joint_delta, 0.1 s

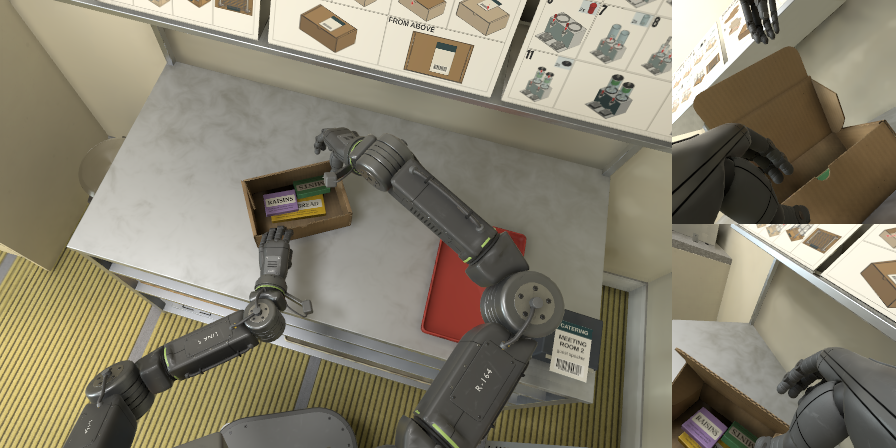R joints 97 52 -87 92 84 -53 36, 623 -191 1022, 5 28 -96, 97 20 11, 46, tips 13 11 105, 18 67 105, 3 73 105, -11 68 102, -23 69 92. L joints 38 10 -73 96 -33 -63 83, 546 -100 819, 61 -24 -75, -76 6 -64, 31, tips 13 -18 105, 18 -61 106, 3 -61 105, -11 -61 102, -24 -63 92. Torso joints 650. Base. Camera 158 -130 1829, 38 -7 -92, -14 -99 2

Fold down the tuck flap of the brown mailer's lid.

R517525516563444540554498t500500500i500500500m500495500r500500500l500501499 L515484507398479562552501t500500500i500500500m500500500r500500500l500500500 B500500500
